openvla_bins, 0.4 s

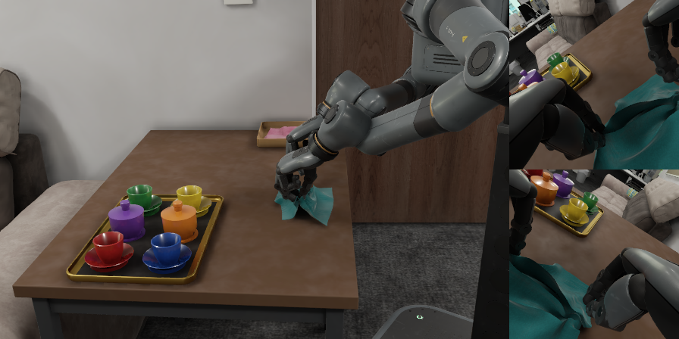R 117 0 1374, 1 97 23, -99 -2 12, 0, tips 15 41 121, 24 48 123, 6 50 122, -14 43 57. L 94 54 1246, 6 85 52, 96 10 -28, 0, tips 16 -37 124, 24 -51 125, 6 -54 122, -14 -43 56. Base. Camera 584, -4 -92 -38

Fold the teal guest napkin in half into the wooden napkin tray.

118 142 129 124 137 114 17 127 118 132 129 137 130 128 134 131 128 127 134 128 128 128 128 128 128 0 128 128 128 128 128 128 128 128 128 128 128 128 128 128 128
